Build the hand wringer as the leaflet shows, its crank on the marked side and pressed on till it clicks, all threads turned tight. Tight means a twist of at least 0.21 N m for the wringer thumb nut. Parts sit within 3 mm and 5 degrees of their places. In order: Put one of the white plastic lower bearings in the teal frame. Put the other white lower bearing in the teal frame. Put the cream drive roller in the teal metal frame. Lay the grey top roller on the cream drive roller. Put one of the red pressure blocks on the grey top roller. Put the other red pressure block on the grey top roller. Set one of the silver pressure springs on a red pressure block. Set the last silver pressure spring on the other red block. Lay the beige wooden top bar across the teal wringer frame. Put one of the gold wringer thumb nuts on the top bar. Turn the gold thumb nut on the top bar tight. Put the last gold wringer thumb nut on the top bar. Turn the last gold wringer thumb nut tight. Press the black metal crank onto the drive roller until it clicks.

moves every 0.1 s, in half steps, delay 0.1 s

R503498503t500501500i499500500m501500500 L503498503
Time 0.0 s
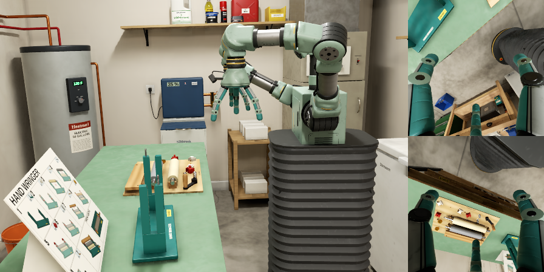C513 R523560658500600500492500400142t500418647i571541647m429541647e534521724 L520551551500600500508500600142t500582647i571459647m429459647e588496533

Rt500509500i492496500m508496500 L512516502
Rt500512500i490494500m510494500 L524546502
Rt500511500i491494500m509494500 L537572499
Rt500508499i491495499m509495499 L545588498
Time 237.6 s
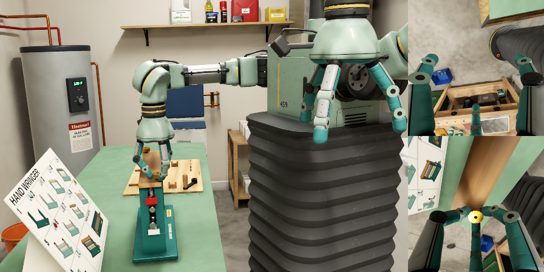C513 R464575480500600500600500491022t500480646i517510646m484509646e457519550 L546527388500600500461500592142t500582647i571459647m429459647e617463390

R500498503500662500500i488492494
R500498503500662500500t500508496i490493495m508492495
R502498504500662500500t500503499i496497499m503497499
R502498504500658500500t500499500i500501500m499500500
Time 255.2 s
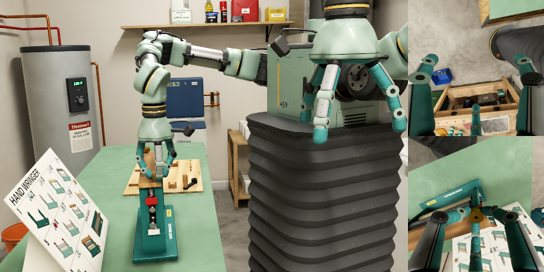C513 R464575480500600499430499429024t500480647i517511647m481510647e460496548 L546527388500600500461500592142t500582647i571459647m429459647e617463390

Rt500523487i471481478m530484479
Rt500522488i472482479
Rm529487481
R503496503500514500500
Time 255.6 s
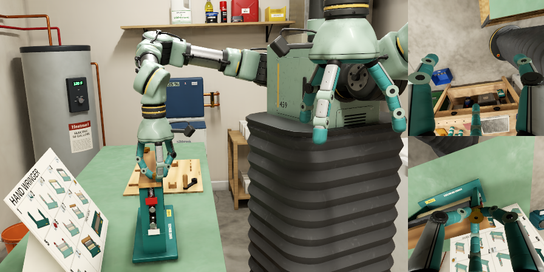C513 R464575480500600500431500427021t500482646i515510646m482508646e460496548 L546527388500600500461500592142t500582647i571459647m429459647e617463390

R503496503500558500500
R503496503500604500500
R503496503500638500500
R503496503500656500500
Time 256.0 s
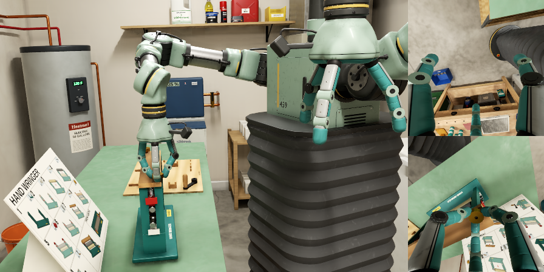C513 R464575480500600500412500452021t500482646i516510646m483508646e460497548 L546527388500600500461500592142t500582647i571459647m429459647e617463390

R502496501500660500500
R502496501500662500500
R502496501500662500500i472481480m529487481
R502496504500664500500
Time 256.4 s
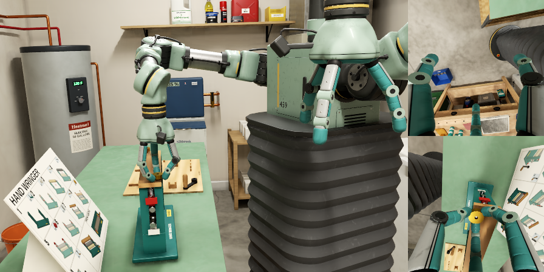C513 R464576480500600500410500544021t500482646i516510646m483509646e459501549 L546527388500600500461500592142t500582647i571459647m429459647e617463390

R502496504499664502500e495532503
R500496503499664502500
R500496503500664500500
R500496503500664500500
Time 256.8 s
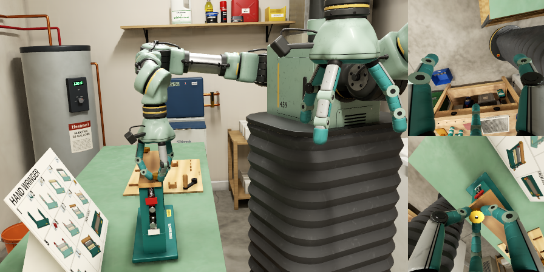C513 R464576480499600500476500597021t500482646i517508647m485510646e458505550 L546527388500600500461500592142t500582647i571459647m429459647e617463390

R500496503500664500500i470484479m527486482
R500496503500662500500
R500496503500662500500
R502496504500662500500
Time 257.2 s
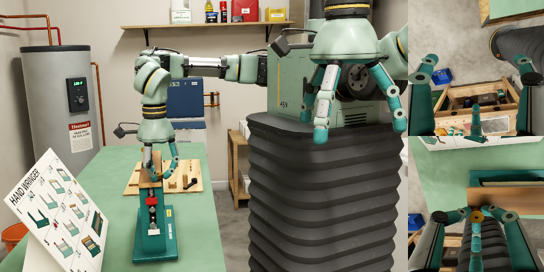C513 R464576480500600501558500581021t500482646i517509647m485510646e458510550 L546527388500600500461500592142t500582647i571459647m429459647e617463390

R502496504500664500500e497544500
R502496504500664500500
R502496504500664500500
R503496505500654500500
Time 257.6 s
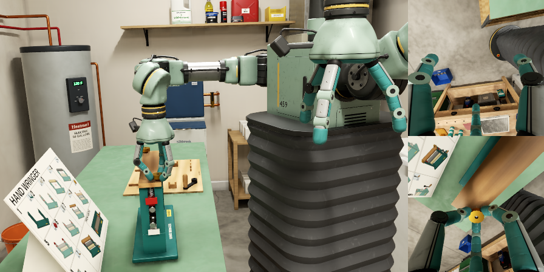C513 R464576480500600501598500518021t500482646i517509647m485510646e457515550 L546527388500600500461500592142t500582647i571459647m429459647e617463390

R503496505500630500500
R503496505500604500500
R503496505500584500500
R505496504500574500500i469485479m527486482
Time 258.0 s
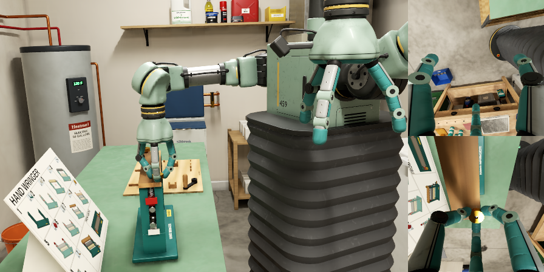C513 R463576480500600501585500447021t500482646i517509647m485510646e457521550 L546527388500600500461500592142t500582647i571459647m429459647e617463390

R505496504500570500500
R505496504500570500500
R505496504500568500500
R505496504499568502500
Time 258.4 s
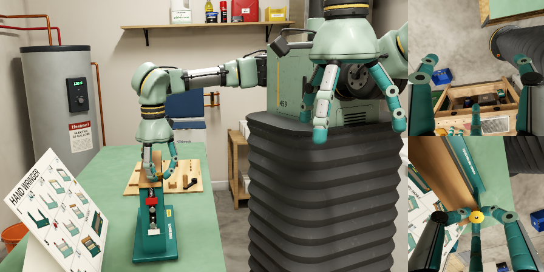C513 R463576480501600501562500422021t500482646i516510647m484509646e458523550 L546527388500600500461500592142t500582647i571459647m429459647e617463390

R505496504499568502500
R505496504499568502500
R505496504500570500500
R505496504500570500500
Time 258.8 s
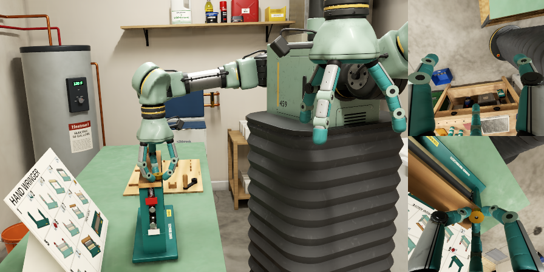C513 R463576480500600500530500405021t500482646i516510647m484509646e458526550 L546527388500600500461500592142t500582647i571459647m429459647e617463390

R503496503500570500500
R503496503500562500500
R504496501500544500500
hold
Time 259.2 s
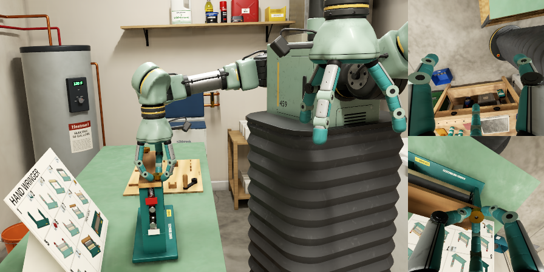C513 R464576480500600500492500400021t500482646i516510647m484509646e458530549 L546527388500600500461500592142t500582647i571459647m429459647e617463390

hold
hold
hold
hold
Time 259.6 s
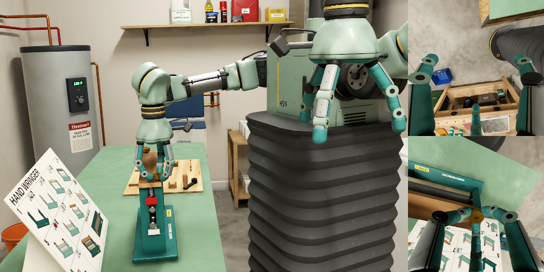C513 R464576480501600500487500401021t500482646i516510647m484509646e459530549 L546527388500600500461500592142t500582647i571459647m429459647e617463390

Rt501518491i473486483m524488485
Rt500508497i488494494m511495495
Rt500499500i501500500m499500500
Rt500498500i501501500m499501500
Rt500497500i502502500m498501500
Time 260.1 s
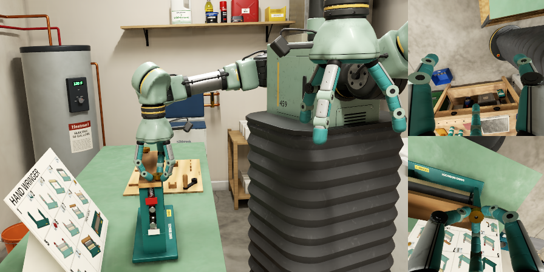C513 R464575480500600500487500401025t500480647i518510647m482510647e459530549 L546527388500600500461500592142t500582647i571459647m429459647e617463390

Rt500497499i503502499m498502499
Ri503502500m498502499
R502498504
R501498506500496500500i502501500
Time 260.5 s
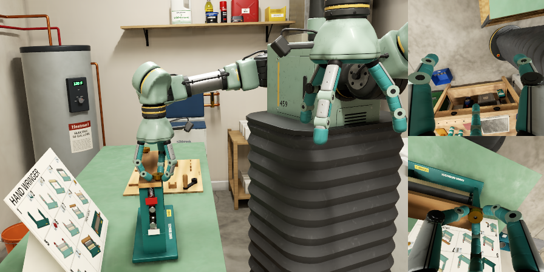C513 R464575480500600500487500401030t500477646i520512647m480512646e459530549 L546527388500600500461500592142t500582647i571459647m429459647e617463390

R501498506500464500500t500499501m499500501
R500498503500422500500
R500496503500386500500t500499501
R502496501498366499500e496468499
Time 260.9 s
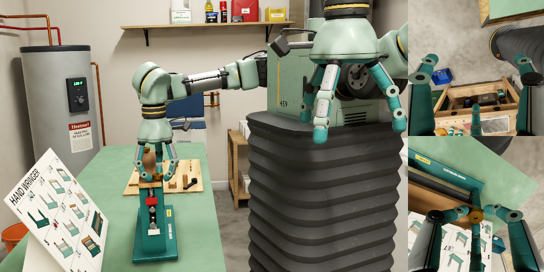C513 R464576480501600500510500400033t500476646i522513647m478512647e458529549 L546527388500600500461500592142t500582647i571459647m429459647e617463390

R503496503498358499500
R503498503498354499500
R502496504500354500500m500501500
R500496503499354502500
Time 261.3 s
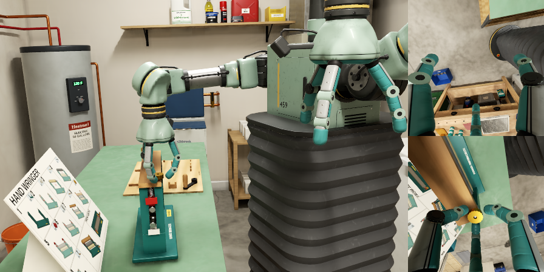C513 R464575480501600501581500442033t500475647i522513647m478512647e457522550 L546527388500600500461500592142t500582647i571459647m429459647e617463390

R500496503499354502500
R503496503500354500500t500503500i498499500m502498500
R503496503500352500500t500505500i491495500m504497500
R503496503500356500500t500505500i494496500m505497500
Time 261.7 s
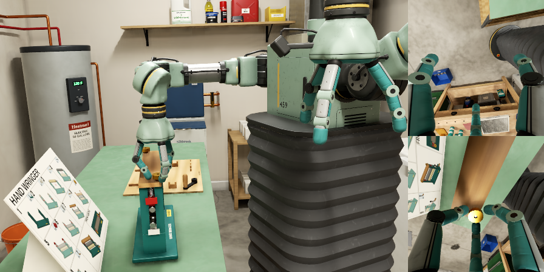C513 R464575480500600501600500506031t500477647i521512647m479512647e457517550 L546527388500600500461500592142t500582647i571459647m429459647e617463390

R502498504500388500500t500505500i495497500m505497500
Rt500500499i500499499m505497499
R503498503500468500500t500505498i494496497m504498498
Rt500514494i483490491m515493492
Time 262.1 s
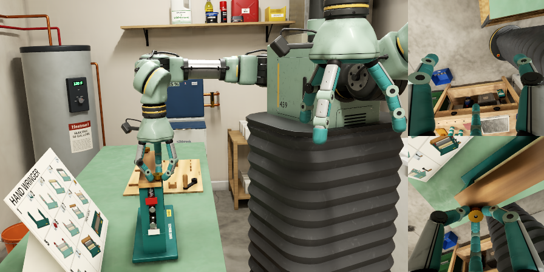C513 R464575480500600501581500559025t500478647i518511647m483509647e457512550 L546527388500600500461500592142t500582647i571459647m429459647e617463390

Rt500519491i477486486m521490487
hold
R502496504
R502496504500504500500m520492489
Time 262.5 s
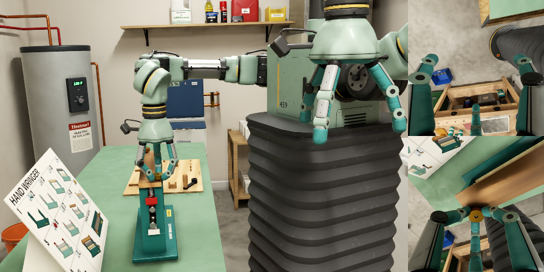C513 R464575480500600501579500561021t500481646i516511647m484507646e457511550 L546527388500600500461500592142t500582647i571459647m429459647e617463390

R502496504500520500500
R502496504498540499500
R502496504498556499500t500518491i476484484m523490486
R502496504500566500500t500520489i473483481m525489484
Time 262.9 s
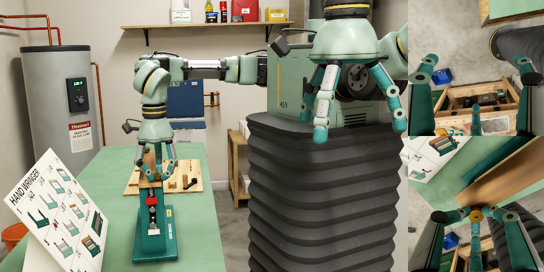C513 R464575480500600501586500552021t500481646i516510647m484508646e457512550 L546527388500600500461500592142t500582647i571459647m429459647e617463390

R502496504500570500500t500523488i471482479m528487482
R502496504500572500500
R503496505500572500500i470482479m527488482
R503496505500572500500i470483479
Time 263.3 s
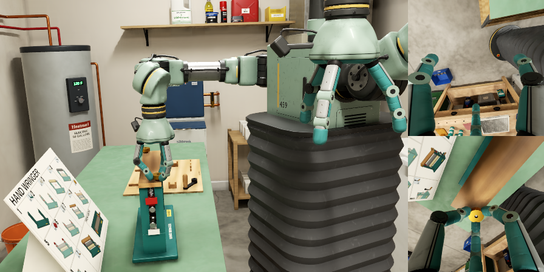C513 R464575480500600501598500518020t500481646i517510647m485508646e457514550 L546527388500600500461500592142t500582647i571459647m429459647e617463390

R503496505500572500500e500526497 Le491498498
R503496505500572500500
R503496505500572500500
R505496507500570500500
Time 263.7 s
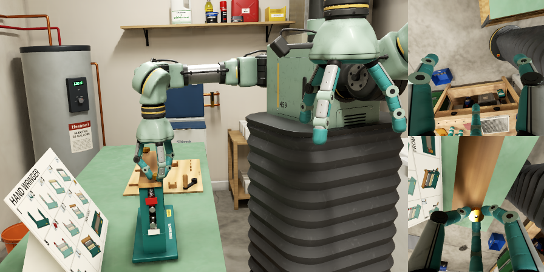C513 R464575480500600500597500475021t500481646i518509647m486509645e457519550 L546527388500600500461500592142t500582647i571459647m429459647e617463390

R505496507500558500500
R505496507500544500500
R505496507500534500500i468486479m524485483
R503496503500488500500
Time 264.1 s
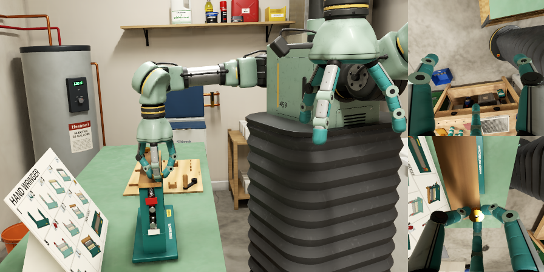C513 R463575480500600500587500450021t500481646i518507647m487512646e457521550 L546527388500600500461500592142t500582647i571459647m429459647e617463390

R503496503i467488479m523482483
Rm524481482
hold
hold
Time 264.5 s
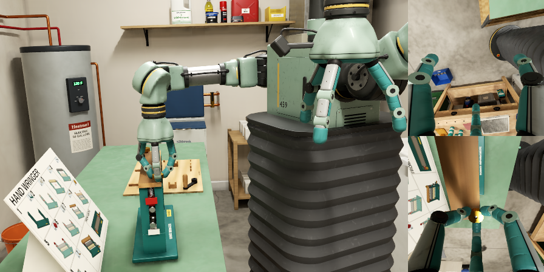C513 R464575480500600501591500458021t500481646i516508646m484510646e457520550 L546527388500600500461500592142t500582647i571459647m429459647e617463390

R500498500500502500500
R500498500499512502500t501522488i469488480m526482481
R500496500499524502500
R502496501499534502500
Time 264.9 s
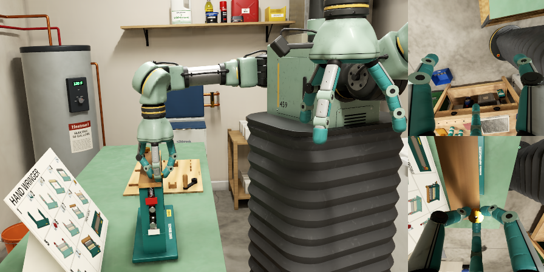C513 R464575480500600501590500456021t500481646i516508646m485510646e457520550 L546527388500600500461500592142t500582647i571459647m429459647e617463390

R500496500500540500500t501522488i468489480
R500498500500542500500
R500496500500540500500t501522488i467492479m524479481
R502496501500530500500
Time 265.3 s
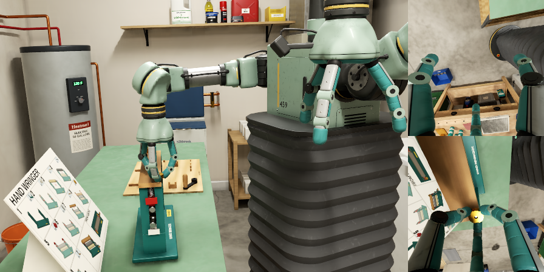C513 R464575480500600501579500439020t500482646i518506646m487512646e457521550 L546527388500600500461500592142t500582647i571459647m429459647e617463390

Rt501521488i465495479m522477481
hold
Rt501521488i465496479m522475480
hold
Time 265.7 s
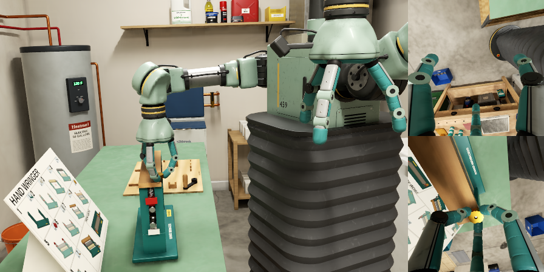C513 R464575480501600501573500432020t500482646i517505646m487513646e458522550 L546527388500600500461500592142t500582647i571459647m429459647e617463390

Rt501521489i464497479m521474481
hold
R500496500499504502500t501521489i463498479m521474481
R500496500499510502500
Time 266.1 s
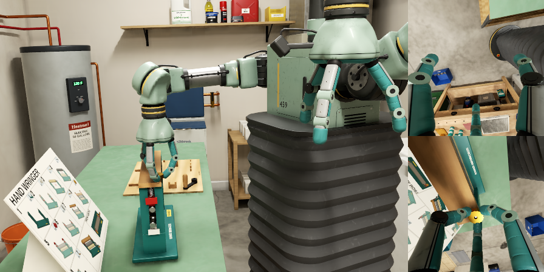C513 R464575480500600501573500431020t500482646i517506646m486512646e458522550 L546527388500600500461500592142t500582647i571459647m429459647e617463390

R500496500499516502500t501521488i463499478m521473480
Rt501521488
Rt501521489i463499479
Rt501521489
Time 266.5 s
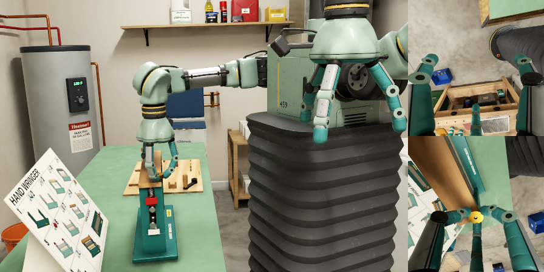C513 R464575480500600501569500428020t500482646i516507646m485511646e458523550 L546527388500600500461500592142t500582647i571459647m429459647e617463390

Rt501521489i464499479m522473480
Rt501521489
Rt501521489m521472480
Rt501521489
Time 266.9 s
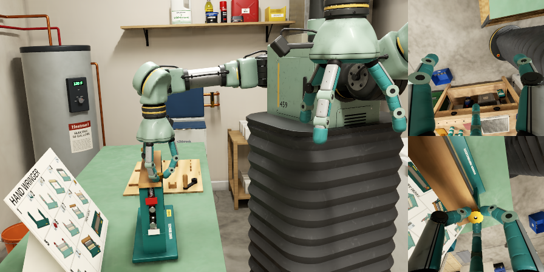C513 R464575480500600501569500427020t500482646i516507646m485511646e458523550 L546527388500600500461500592142t500582647i571459647m429459647e617463390

Rt501521489
R502498501500500500500t501521488i464499479
Rt501521488
Rt501521488m522473479
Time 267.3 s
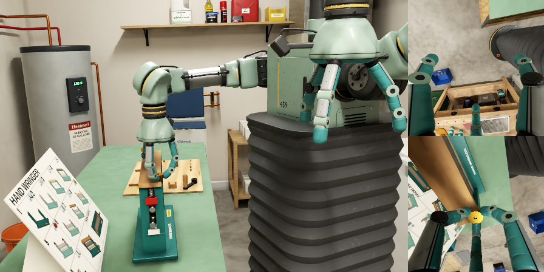C513 R464575480500600501569500428020t500482646i515508646m484510646e458523550 L546527388500600500461500592142t500582647i571459647m429459647e617463390

Rt501521488
Rt501515493i474495486m518480487
Rt500504498i492499497m506494497
Rt500499500i501500500m500501500
Rt500498500i502502500m499501500
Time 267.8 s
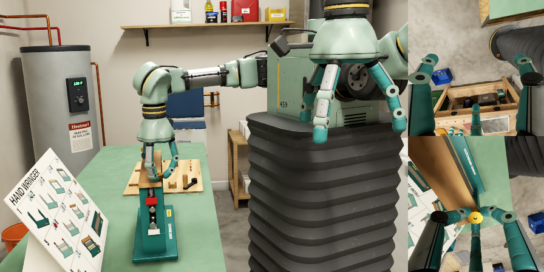C513 R464575480500600501569500428022t500480646i516507646m482510646e458523550 L546527388500600500461500592142t500582647i571459647m429459647e617463390

R500498503t500497500i502503500m497502500
Rt500497500i502503500m497501500
hold
Rt500500499
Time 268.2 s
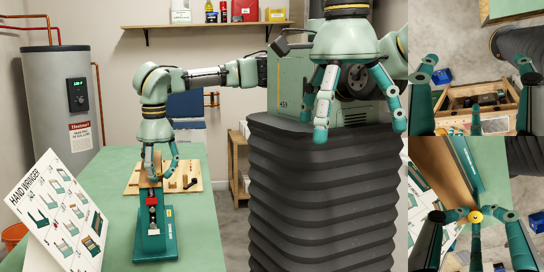C513 R464575480500600501569500427029t500477646i519510647m480512647e458523550 L546527388500600500461500592142t500582647i571459647m429459647e617463390

R502492504t500499500i502502500
R500474503500502500500
R500452510t500496501i504503500m497502500
R503434544497494500500
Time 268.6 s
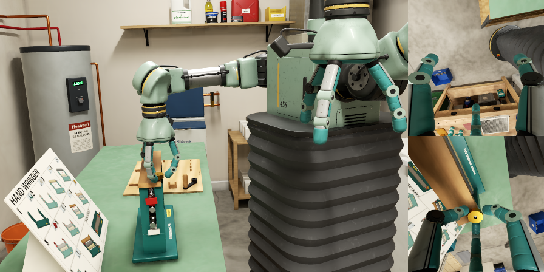C513 R464575480500600501568500427031t500476646i521511647m479512647e457522550 L546527388500600500461500592142t500582647i571459647m429459647e617463390

R508430586497486500500t500497500i503502500m497502500
R502448628499476502500
R489468653500470500500
R467486661500466500500
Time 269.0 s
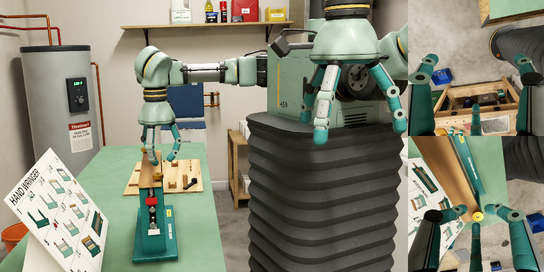C513 R464565489500600500572500431039t500473646i524513647m476514647e457516560 L546527387500600501461500592142t500582647i571459647m429459647e617463390

R448494659501464498500
R440498657501466498500
R438498656501468498500
R446498659500470500500
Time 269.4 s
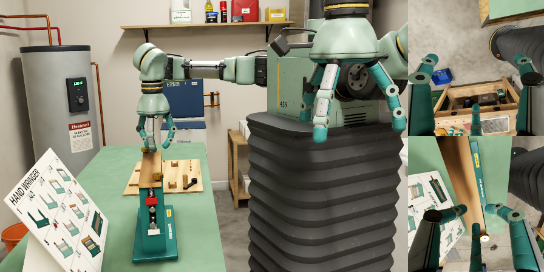C513 R456564517500600500585500447039t500472646i524514647m476514647e462512590 L546527388500600500461500592142t500582647i571459647m429459647e617463390

R456498662500472500500
R470500667500474500500
R485504668502474501500
R499508669502476501500
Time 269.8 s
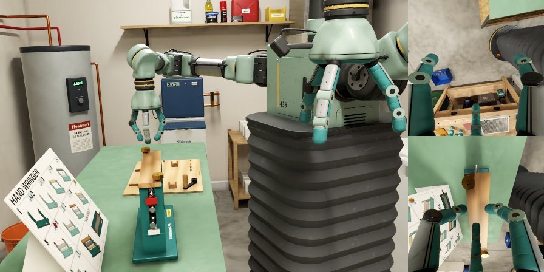C513 R449564538501600499591499459039t500472646i524514647m476514647e470511606 L546527388500600500461500592142t500582647i571459647m429459647e617463390

R512516667502476501500
R527532661500476500500
R536548653500476500500
R546566646500478500500
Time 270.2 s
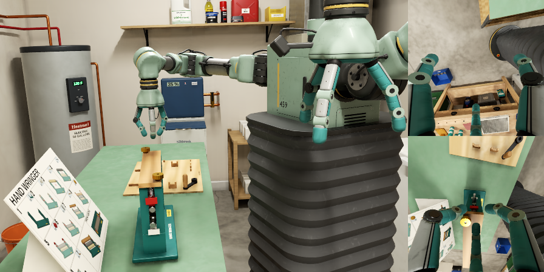C513 R450566564500600499596500471039t500472646i524514647m476514647e485513626 L546527388500600500461500592142t500582647i571459647m429459647e616463390

R554576639502480501500
R562582633502480501500
R570586626502478501500
R576588619500478500500
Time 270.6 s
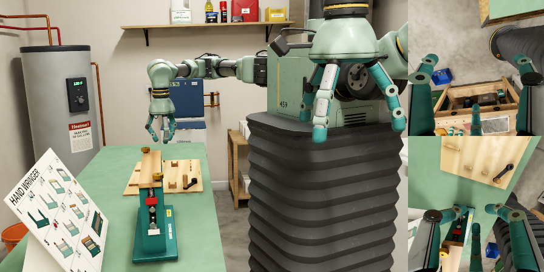C513 R457578586500600499598500483040t500472646i524514647m476514647e504516640 L546527388500600500461500592142t500582647i571459647m429459647e616463390

R581592612500478500500
R588596605500478500500e610502535 Le497498500
R590600596500478500500
R580602576500480500500
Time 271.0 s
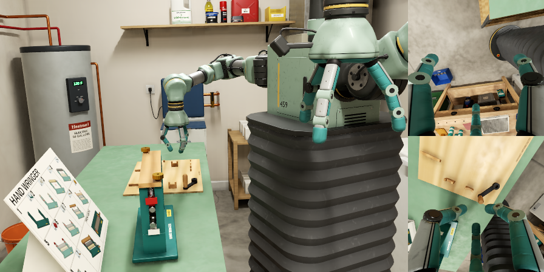C513 R470594606500600500600500496040t500472646i524514647m476514647e526517648 L546527388500600500461500592142t500582647i571459647m429459647e616463390

R564600557500484500500
R543584535
R526564521502494501500
R514542509
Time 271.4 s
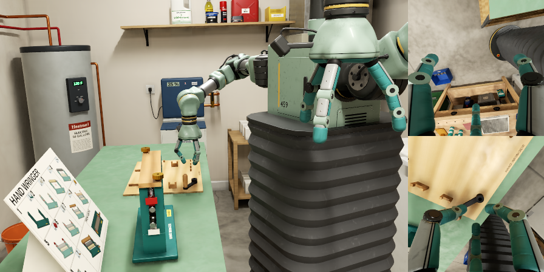C513 R479608615501600499600499504040t500472646i524514647m476514647e531517650 L546527388500600500461500592142t500582647i571459647m429459647e616463390

R507524503
hold
hold
hold
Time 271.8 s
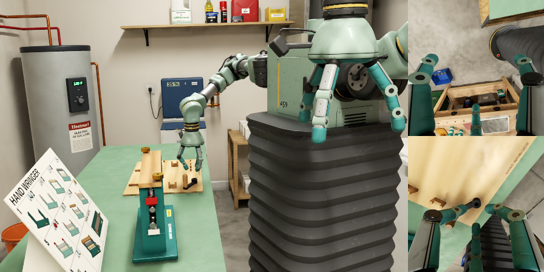C513 R481614616500600500600500505040t500472646i524514647m476514647e530517649 L546527388500600500461500592142t500582647i571459647m429459647e616463390

hold
hold
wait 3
R503496497
hold
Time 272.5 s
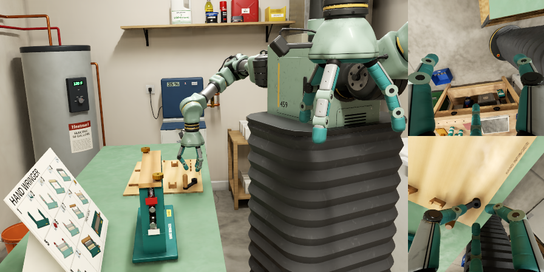C513 R481614616500600500600500505040t500472646i524514647m476514647e530517649 L546527388500600500461500592142t500582647i571459647m429459647e616463390

hold
R503498500
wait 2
R503518503
R503536503e481512495
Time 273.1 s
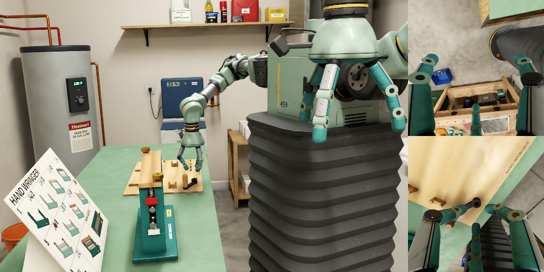C513 R481614616500600500600500505040t500472646i524514647m476514647e530517649 L546527388500600500461500592142t500582647i571459647m429459647e616463390

R503552503
R502558501
R502552501
R502544501t500504500i496498500m504498500e462500490
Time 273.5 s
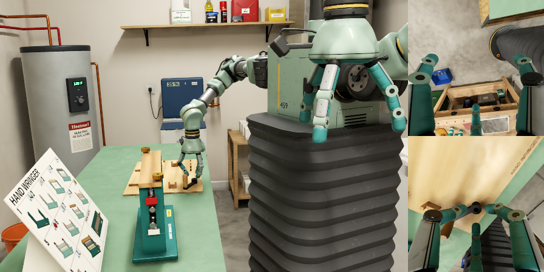C513 R481622616500600500600500505040t500472646i524514647m476514647e526519649 L546527388500600500461500592142t500582647i571459647m429459647e616463390

R503532500i495498500m504497500e466498491
R503520500t500504500i495498500m504497500e472494493
R503512500t500504500i495498500m504497500
Rt500504500i495497500m505498500
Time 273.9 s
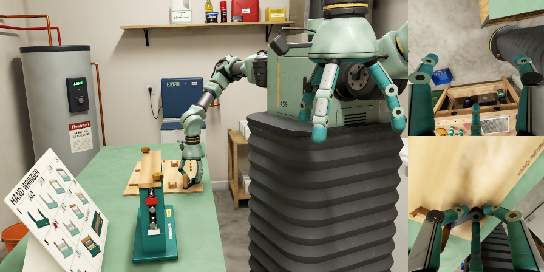C513 R481627616500600500600500505029t500477646i519511647m480511647e521519647 L546527388500600500461500592142t500582647i571459647m429459647e616463390

Rt500504500m505498500
Rt500504500i495497500m505498500
Rt500504500i499499500m505497500
Rt500504501m505497500
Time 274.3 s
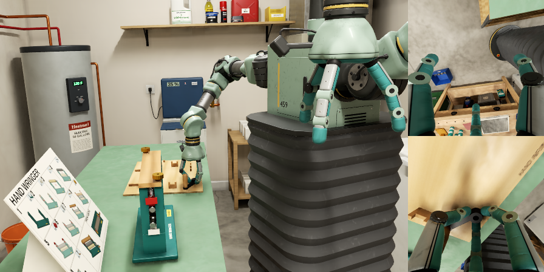C513 R481628616500600500600500505021t500481646i516510647m484509647e520519647 L546527388500600500461500592142t500582647i571459647m429459647e616463390

Rt500505498i491495496m508495496
Rt500516491i477486485m521487485
Rt500525484i466481474m531481474
Rt500520488i473485481m525485481
